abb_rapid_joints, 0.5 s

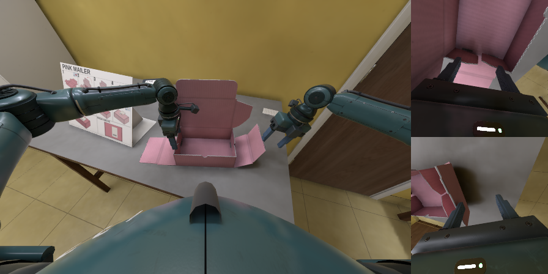R joints 74 62 -81 102 96 -76 40, 448 -257 935, 0 30 -95, -4 -95 -30, 71. L joints 86 32 -95 94 86 -83 -28, 478 118 923, 1 0 -100, -100 2 -1, 80. Torso joints 414. Base. Head 0 48. Camera 105 -1 1341, 67 0 -74, 0 -100 0
T_ROB_R: MoveAbsJ [74.5,62.4,-80.5,102.4,95.7,-76.4,40.1], vmax, fine, tool0;
T_ROB_R: g_MoveTo 70.7;
T_ROB_L: MoveAbsJ [85.9,31.6,-95.1,93.7,85.8,-82.6,-28.3], vmax, fine, tool0;
T_ROB_L: g_MoveTo 79.6;
Set_torso [414.4];
Set_base [0.0,0.0,0.0];
Set_head [0.0,47.9];

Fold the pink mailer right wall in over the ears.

T_ROB_R: MoveAbsJ [66.0,58.2,-78.0,100.6,105.4,-61.2,35.0], vmax, fine, tool0;
T_ROB_L: MoveAbsJ [84.9,31.3,-95.8,92.6,85.6,-82.0,-28.8], vmax, fine, tool0;
T_ROB_L: g_MoveTo 80.0;
Set_torso [411.7];
Set_base [0.0,0.1,0.0];
